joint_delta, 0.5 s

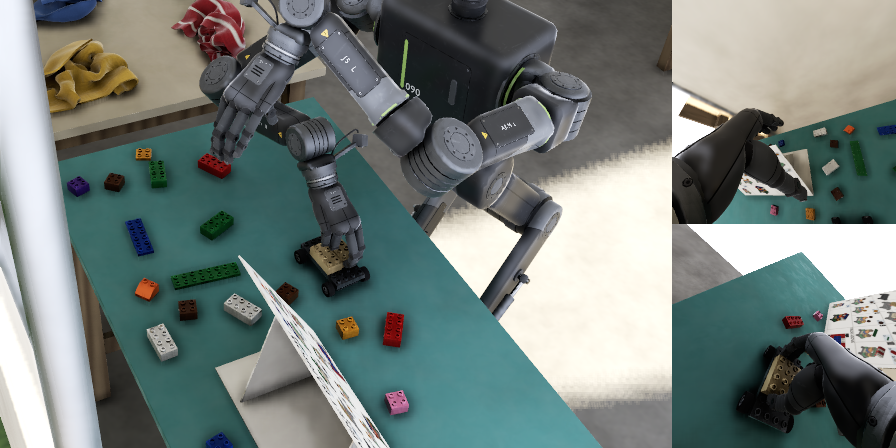R joints 47 34 -68 127 52 -68 4, 304 3 55, 1 1 -100, 23 97 1, 58, tips 15 10 124, 24 83 126, 6 83 125, -10 43 56, -22 42 51. L joints 102 1 -60 82 55 -112 67, 500 -59 397, 0 0 -100, -100 0 0, 96, tips 15 12 123, 21 -106 124, 4 -106 125, -13 -107 122, -28 -104 102. Torso joints 261. Base. Camera 1318 796 1341, -57 -45 -69, -68 73 8

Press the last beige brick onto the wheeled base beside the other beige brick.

R485505491486488516487484t502541489i498479497m499480495r500499500l501499501 L501500500498500500499500 B500500500
